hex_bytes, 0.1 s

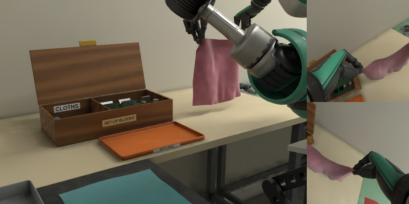R 361 131 1456, -9 99 -5, -52 0 85, 0, tips 15 41 126, 24 50 126, 8 51 126, -10 43 56, -22 42 51. L 177 130 1342, 10 99 6, 52 0 -85, 0, tips 15 -40 125, 24 -50 126, 8 -49 126, -10 -43 56, -22 -42 51. Base. Camera 434, 0 27 96, 100 1 0

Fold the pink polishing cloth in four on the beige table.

7FC7C9820800800800FFF8008008008008008008008008008008008008008008007FE838822800800800FFF800800800800800800800800800800800800800800800800800800
